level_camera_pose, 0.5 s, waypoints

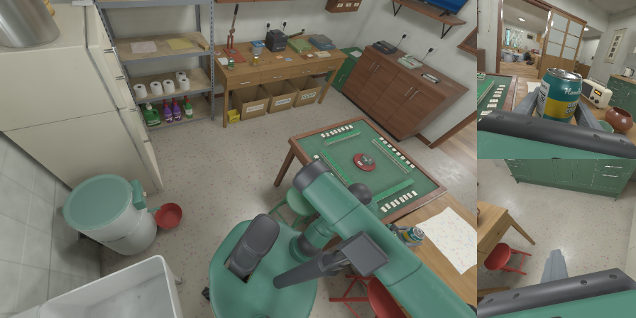R 540 893 -370, 53 79 -31, -51 0 -86, 0. L 983 962 287, 100 7 5, 5 0 -100, 65. Base. Camera 1142, 7 80 60, 100 -9 0
R635723158553579469449500414000 L746741322600507505505500400065 B500500500

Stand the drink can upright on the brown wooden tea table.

L767763316598507518518500402056
